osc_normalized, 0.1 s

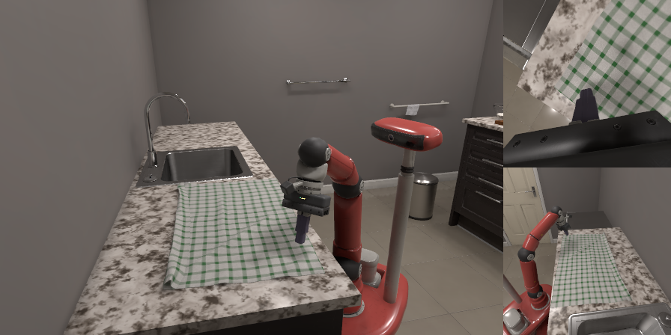R 478 2 969, 30 0 -95, 0 -100 0, 0. Camera 1134 317 1415, -77 -54 -33, -57 82 -3

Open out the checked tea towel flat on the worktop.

[0.007, 0.005, -0.005, 0.000, 0.000, 0.000, 1.00]
